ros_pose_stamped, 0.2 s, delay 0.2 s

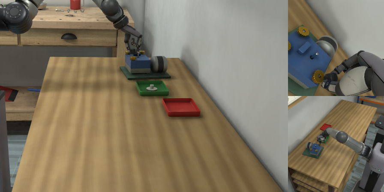R 88 -617 116, 0 0 -100, 12 -99 -1, 5, tips 17 27 105, 13 53 105, 5 38 53, -9 36 47. Base. Camera -1640 -605 549, 94 -4 -34, -2 -100 4
pose: {position: {x: 0.0881, y: -0.6167, z: 0.1159}, orientation: {x: -0.998, y: -0.058, z: 0.002, w: 0.002}}
gripper: {position: 0.0055}
thumb: {thumb_x: 0.0168, thumb_y: 0.0273, thumb_z: 0.1047}
index: {index_x: 0.0128, index_y: 0.0531, index_z: 0.1054}
middle: {middle_x: 0.0053, middle_y: 0.0376, middle_z: 0.0526}
ring: {ring_x: -0.0085, ring_y: 0.0360, ring_z: 0.0469}
base: {forward: 0.0000, left: 0.0000, turn_left: 0.000}

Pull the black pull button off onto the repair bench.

pose: {position: {x: 0.0219, y: -0.5893, z: 0.0801}, orientation: {x: -0.950, y: 0.312, z: 0.006, w: 0.003}}
gripper: {position: 0.0000}
thumb: {thumb_x: 0.0145, thumb_y: 0.0362, thumb_z: 0.1018}
index: {index_x: 0.0141, index_y: 0.0437, index_z: 0.1025}
middle: {middle_x: 0.0052, middle_y: 0.0372, middle_z: 0.0533}
ring: {ring_x: -0.0085, ring_y: 0.0356, ring_z: 0.0473}
base: {forward: 0.0000, left: 0.0001, turn_left: 0.000}
